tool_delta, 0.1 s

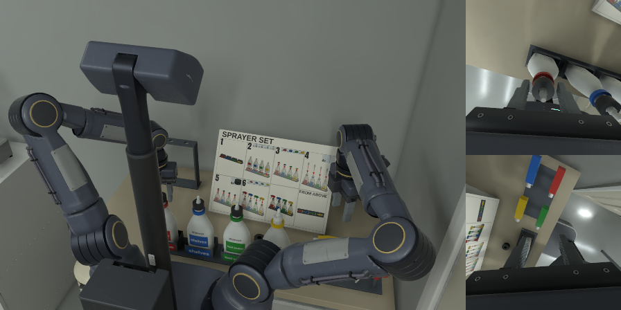R 283 753 832, 0 100 0, 23 0 -97, 52. L -225 836 983, 0 100 0, 100 0 -2, 46. Base. Camera 1891, 0 57 82, 100 1 0

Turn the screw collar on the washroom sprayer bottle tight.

R500500500 L500500499500500447500 B500500500
